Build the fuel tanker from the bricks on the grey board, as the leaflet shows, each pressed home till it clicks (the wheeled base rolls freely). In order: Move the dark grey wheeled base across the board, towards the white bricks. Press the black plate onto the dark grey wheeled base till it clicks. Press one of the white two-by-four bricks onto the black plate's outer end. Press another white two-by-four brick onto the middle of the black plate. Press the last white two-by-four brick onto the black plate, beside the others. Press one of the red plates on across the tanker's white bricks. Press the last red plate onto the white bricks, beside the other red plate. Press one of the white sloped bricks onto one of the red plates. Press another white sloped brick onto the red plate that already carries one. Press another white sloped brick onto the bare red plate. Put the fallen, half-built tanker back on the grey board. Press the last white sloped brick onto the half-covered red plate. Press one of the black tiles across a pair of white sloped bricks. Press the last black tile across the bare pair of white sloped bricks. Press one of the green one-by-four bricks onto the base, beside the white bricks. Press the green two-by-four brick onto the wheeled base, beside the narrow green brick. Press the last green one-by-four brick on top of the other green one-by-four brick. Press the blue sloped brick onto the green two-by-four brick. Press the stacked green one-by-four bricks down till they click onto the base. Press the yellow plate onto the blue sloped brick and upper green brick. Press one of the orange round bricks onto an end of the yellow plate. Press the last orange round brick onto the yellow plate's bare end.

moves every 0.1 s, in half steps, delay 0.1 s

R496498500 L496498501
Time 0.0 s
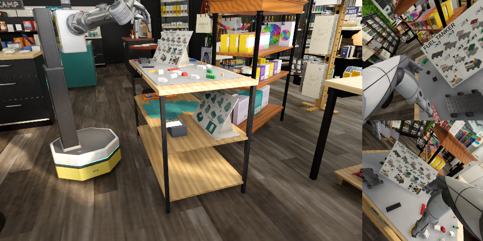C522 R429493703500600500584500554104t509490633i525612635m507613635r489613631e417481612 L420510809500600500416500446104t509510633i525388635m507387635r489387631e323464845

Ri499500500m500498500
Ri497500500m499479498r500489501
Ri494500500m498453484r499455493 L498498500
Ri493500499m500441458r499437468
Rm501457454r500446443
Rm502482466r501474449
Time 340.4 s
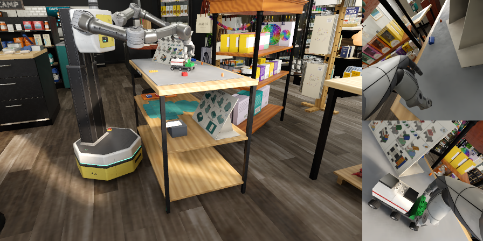C522 R515559683500600501541499591038t512513634i516586635m507548568r489546560e435515608 L485561859500600500411500545049t511494634i516404636m507453580r489457571e395466846

R497524496t500535492
Rt503535493
Rt503535493
R496522499t503535493
Rt503535493
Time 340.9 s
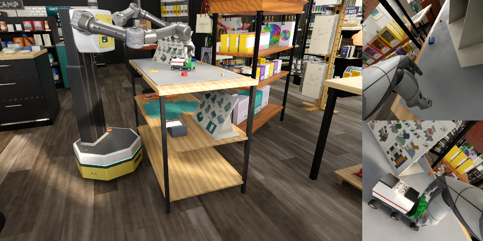C522 R515559682500600501541499591038t513514634i517587635m507548568r489546560e435515608 L485561859500600500411500545049t511494634i516404636m507453580r489457571e395466846

Rt503535493
Rt503535493
R496516499t503535493
R496510499t502532494i502469493
R497504496t501514499i501486499
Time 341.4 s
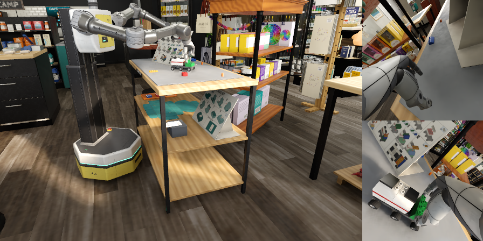C522 R515559682500600501541499591038t513513634i517586635m507548568r489546560e435515608 L485561859500600500411500545049t511494634i516404636m507453580r489457571e395466846

R497500496t500499500i501500500
R496498499i501500500
Ri500501500
R496498499t500500499
Rt500499500i500501500
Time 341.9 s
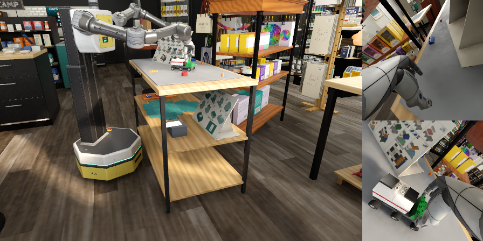C522 R515559682499600501541499591041t512511634i517589635m507548568r489546560e435515608 L485561859500600500411500545049t511494634i516404636m507453580r489457571e394466846

R498496498t499495500i500506500m500499502r500499502
Rt499493501i500508500m500499506r500499505
Rt499496500i499506500m500500506r500499506
Rt500499500i499502500m500500507r500499506
Ri499499500m500500506r500499505
R498496498m500499505r500499505
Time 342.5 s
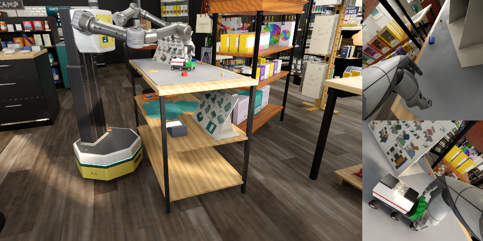C522 R515559682499600501541499591051t511505634i517596635m507548574r489545565e435515608 L485561859500600500411500545049t511494634i516404636m507453580r489457571e394466846

R498488498r500499503
R496474499
R492464489500506500500m500500501
R487460476500514500500
R476468456500524500500
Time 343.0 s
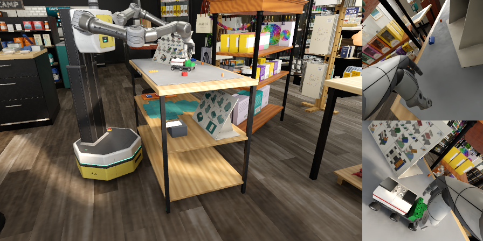C522 R515554682499600501542499591049t511506634i516596635m507547580r489543571e435513606 L485561859500600500411500545049t511494634i516404636m507453580r489457571e394466846

R466482436500530500500
R458490415500534500500e454504418
R453492404500536500500e443504412
R450492398500536500500e437504415
R448492397500536502500
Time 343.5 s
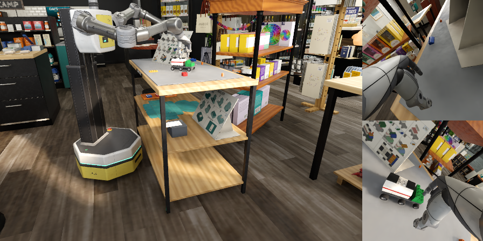C522 R506549664500600501566499575049t511506634i516596635m507547580r489543571e424513586 L485561859500600500411500545049t511494634i516404636m507453580r489457571e394466846

R447492395500536502500
R449492392500536502500
R449492392500534500500
R449492394498534500500
R449492394498536502500
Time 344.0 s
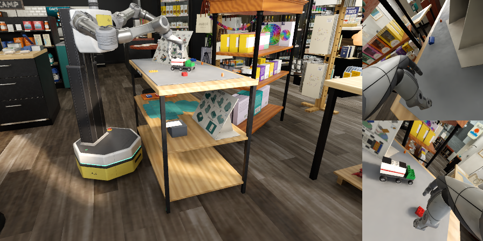C522 R493547635501600501587499549049t511506634i516596635m507547580r489543571e404513565 L485561859500600499411500545049t511494634i516404636m507453580r489457571e395466846

R449492394500536502500
R450492396500536502500
R450492398498536500500
R454494406498536502500
R460494416500536502500
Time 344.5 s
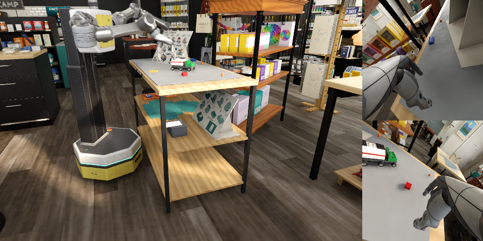C522 R479545608501600501598499518049t511506634i516596635m507547580r489543571e381509552 L485561859500600499411500545049t511494634i516404636m507453580r489457571e395466846

R467494431500536500500e458476484
R472496443498534500500
R476496456498530502500
R483498467500524502500
R490498480500514500500
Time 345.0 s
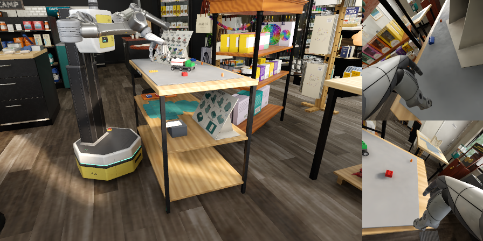C522 R471544590500600501599500486049t511506634i516596635m507547580r489543571e369503547 L485561859500600500411500545049t511494634i516404636m507453580r489457571e395466846

R494498491498506500500
hold
hold
hold
hold
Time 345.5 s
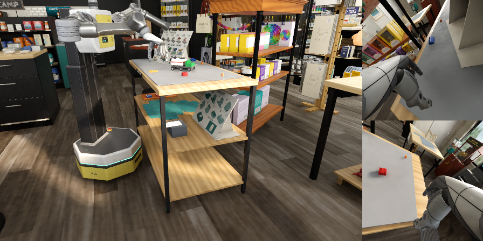C522 R470544588500600500598500479049t511506634i516596635m507547580r489543571e368503547 L485561859500600500411500545049t511494634i516404636m507453580r489457571e395466846

B499501498
B496503490
B492508477
B487514462
B482519449
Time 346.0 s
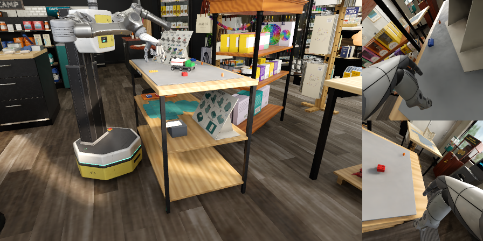C522 R463544584500600500597500475049t511506634i516596635m507547580r489543571e362503548 L490561854500600500413500549049t511494634i516404636m507453580r489457571e398466846

B479523439
B476526432
B475527427
R500500500 B475527426
B476526429
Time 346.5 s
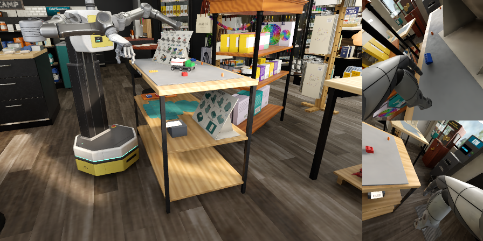C522 R422544574500600500588500452049t511506634i516596635m507547580r489543571e318503562 L514561829500600500428500569049t511494634i516404636m507453580r489457571e421466843

B478524435
B481521443
B485516455
B489511469
B494506484
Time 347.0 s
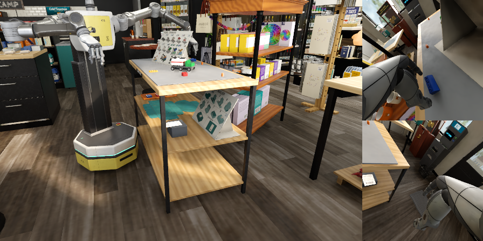C522 R386544573500600500576500435049t511506634i516596635m507547580r489543571e279503584 L530561803499600500444500583049t511494634i516404636m507453580r489457571e444466835

hold
hold
hold
hold
hold
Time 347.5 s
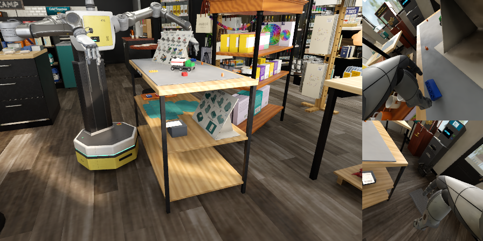C522 R383544572500600500575500433049t511506634i516596635m507547580r489543571e275503588 L531561800499600500445500584049t511494634i516404636m507453580r489457571e446466834

L496510501
L496522498
L496534498
L496538498501498499500
L497534500
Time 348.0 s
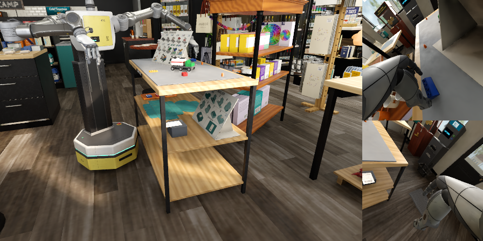C522 R383544573500600500575500433049t511506634i516596635m507547580r489543571e275503588 L530566801499600500445500583049t511494634i516404636m507453580r489457571e448468833

L496524501t500499500
L497512500t501495500i501503500
L497504500t501492500i500507500
Lt501490500i500510499
Lt502489500i500510499
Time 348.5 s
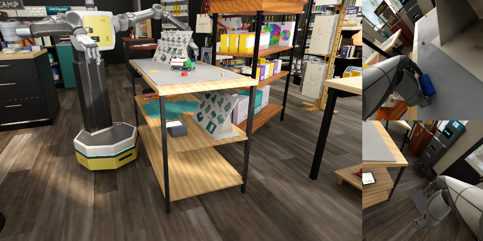C522 R383544573500600500575500433049t511506634i516596635m507547580r489543571e275503588 L530572801500600500444500583041t512488634i516409636m507453580r489457571e450470832

Lt500498500i501502500
Lt500489499i501510500m500500498r500499498
Lt501481497i502519498m500500496r500500497
Lt501478497i502523497r500500497
Lt501477496i502524496m500500497r500500497
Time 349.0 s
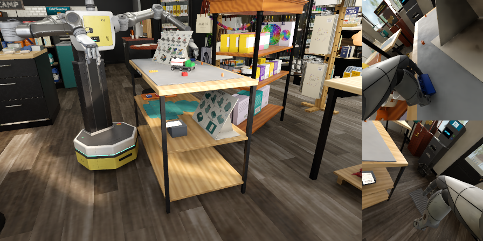C522 R383544573500600500575500433049t511506634i516596635m507547580r489543571e275503588 L530572801500600500444500583037t513485634i517411635m507453577r489457569e450470832

Lt501477496m500500497r500500497
Lt501477496m500500497r500500497
Rt500498501i500503501 Lt501477497m500500497r500499497
Rt499493501i500508501 Lt501477497m500500497r500499497
Rt498488500i500513499 Lt501477496m500500497r500499497
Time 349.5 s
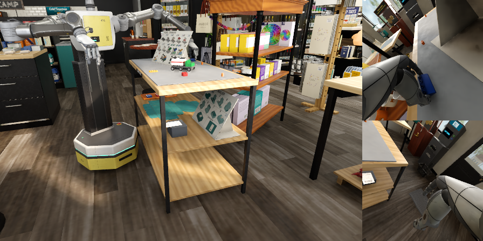C522 R383544573500600500575500433051t511505634i516598636m507547580r489543571e275503588 L530572801500600500444500583037t513486634i517412635m507453573r489456564e450470832

Rt498487499i500512498 Lt501476496m500500497r500499497
Ri501508498 Lt502476496m500499497
Rt499495499 Lt502477496r500499498
Ri500502500 Lt502477496r500498499
Lt502477496m500499499
Lt502477496r500499500
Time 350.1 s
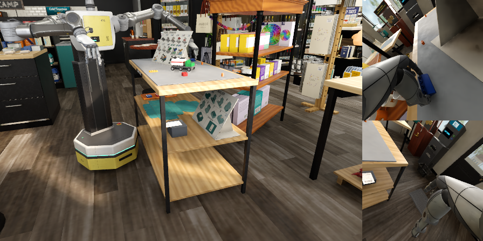C522 R383544573500600500575500433074t509490633i516612634m507547580r489543571e275503588 L530572801500600500444500583037t513486634i517412635m507452568r489454560e450470832

R499500501t500502501i500493502 L497496500t502477496
R504502510500496500500t501506501i500490502 L497488500t502477496
R510502520500490500500t501509501i500488501 L497476500t502477496
R519504534500484500500t502510501i500489500 L499464499t502477496
R526506544500482500500i500491498 L499454496t502477496
R535510555500480500500i500491495 L498440491t502477496
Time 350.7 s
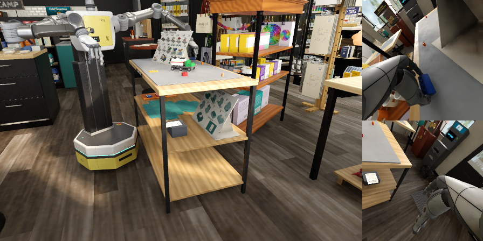C522 R386545577500600500579500439059t510498635i516599636m507547580r489543571e277504587 L530568801500600500444500583038t513486634i517412635m507451568r489453560e448468833

R543512566501480499500t501503498i500490491 L498428489t502477496
R551514578501480499500t501506499i500496495 L497418484500492500500t502477496
R556516587500480500500t502509496i500496495 L496410480499484501500t502477496
R560516594500478500500t502510493 L496398477499474499500t502477496
R561516596500480500500t502506494i500498498 L496390474500468500500t502477496
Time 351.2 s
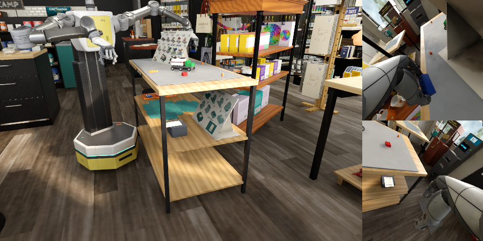C522 R399548596499600500589501454043t512508633i516587628m507547580r489543571e291513586 L530549797500600500439500580038t513486634i517412635m507451568r489453560e440462837

R562516597500480497500t501504495e589534507 L495384470500464500500t502477496
R562516597500480497500t500502499i500499500 L496382466500464500500t502477496
R562516597501480499500t500505501i501494499m500500498r500500499 L497384460500464500500t502477496
R564516596501480499500t501501498i500501500m500501500r500500501 L496390453497464500500t502477496e497496500
R564516596500478500500t500502500i500498500m500500499r500500501 L494402433497464500500t502477496e516508494
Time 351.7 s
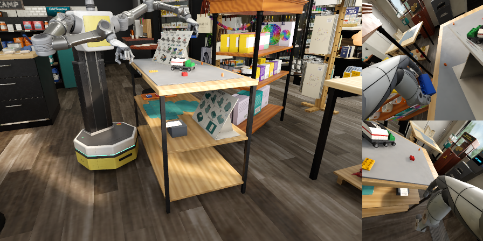C522 R415553619500600499595500470034t513515627i516584626m507547580r489543571e315522588 L530521790500600501419499559038t513486634i517412635m507451568r489453560e431454841

R562516597500478500500t500499497i499504500m500500501r500500501 L492414416500464500500t502477496
R564516596501480499500t500499499 L492432400500464500500t502477496
R561516596501480499500i500502500 L491450390500464500500t502477496
R560514594500480497500 L490464383500464500500t502477496
R558514590500480497500e580506544 L490474380500464500500t502477496
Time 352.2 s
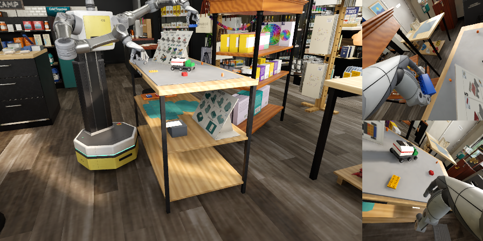C522 R434558648499600500600501491033t514517625i516585626m507547580r489543572e340528598 L529498766500600501403500526038t513486634i517412635m507451568r489453560e441458835

R552514582501480499500 L489486379499464501500t502477496
R545512572501480499500 L486496379500466500500t502477496i501523497
R535512557501480499500 L485510380500466500500t502477496
R527512546500480497500 L483520381500464500500t502477496e571532381
R517516528500484497500 L481534386500464500500t502477496e560530377
